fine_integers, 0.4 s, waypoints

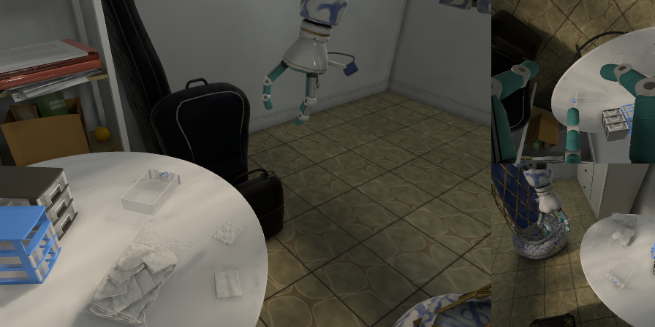R 551 -260 216, 21 8 -97, 51 84 18, 81, tips 0 -54 146, 39 23 147, -39 23 147. Camera 514 451 529, 16 -83 -54, -98 -19 0
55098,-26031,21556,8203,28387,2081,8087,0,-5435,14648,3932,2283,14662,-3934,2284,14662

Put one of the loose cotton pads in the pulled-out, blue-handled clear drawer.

57052,-17799,17773,14040,24549,4937,5575,0,-3664,14650,2945,1639,14670,-2946,1640,14670
